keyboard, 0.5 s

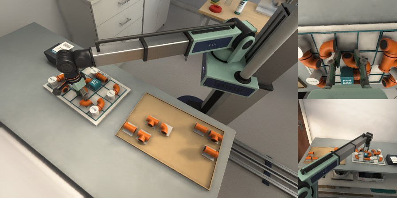R -285 670 451, 0 100 0, -83 0 55, 39. Base. Camera 711, 8 83 55, 100 -10 0

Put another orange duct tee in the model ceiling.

> d3 r41 s1
